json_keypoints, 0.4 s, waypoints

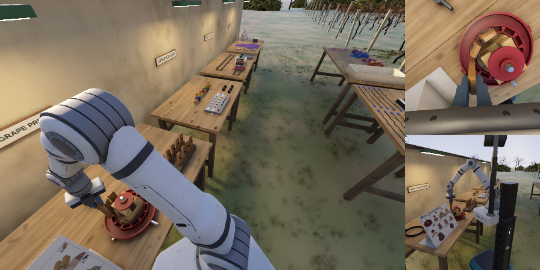R 454 338 213, -1 0 -100, 13 -99 0, 11. Base. Camera -4 108 844, 64 -38 -67, -50 -86 0
{"arm": {"points": [455.0, 338.5, 332.9, 452.2, 353.3, 212.9, 456.1, 322.8, 212.9]}, "base": [0.0, 0.0, 0.000]}

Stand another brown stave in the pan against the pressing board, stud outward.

{"arm": {"points": [454.5, 337.6, 282.1, 452.7, 347.4, 162.1, 455.3, 327.6, 162.2]}, "base": [1.1, 0.0, -0.001]}
